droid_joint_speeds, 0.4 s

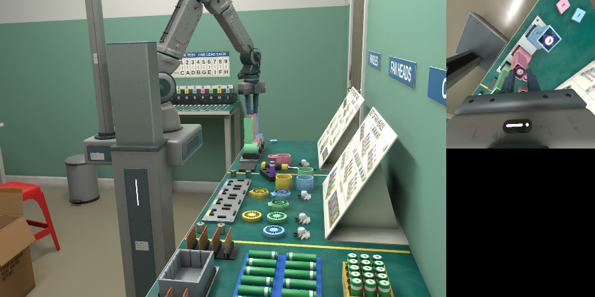R joints 58 23 14 120 -10 38 -81, 351 -304 991, -1 -1 -100, 70 -71 0, 25. Torso joints 581. Base. Camera -1434 -548 1285, 95 20 -24, 20 -98 -4

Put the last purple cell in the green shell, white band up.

[0.07, -0.09, 0.01, 0.02, 0.04, 0.07, -0.07, 0.73, 0.000, 0.000, 0.000, 0.000]
